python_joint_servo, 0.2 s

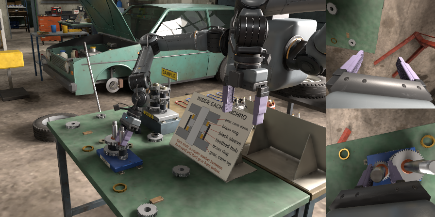R joints 82 57 -111 106 -41 -33 -51, 535 -297 114, 50 -1 -87, -1 -100 0, 42. L joints 144 39 -139 95 -78 38 131, 500 343 446, 0 0 -100, 0 100 0, 94. Torso joints 551. Base. Camera 1099 861 732, -53 -78 -34, -83 56 1
right.servo_j([1.427, 0.988, -1.938, 1.852, -0.717, -0.573, -0.884])
right.gripper.move(0.042)
left.servo_j([2.513, 0.689, -2.427, 1.651, -1.370, 0.660, 2.292])
left.gripper.move(0.094)
torso.move(0.551)
base.move(0.000, 0.000, 0.000)

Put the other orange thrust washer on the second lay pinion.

right.servo_j([1.427, 0.988, -1.938, 1.850, -0.717, -0.572, -0.885])
right.gripper.move(0.053)
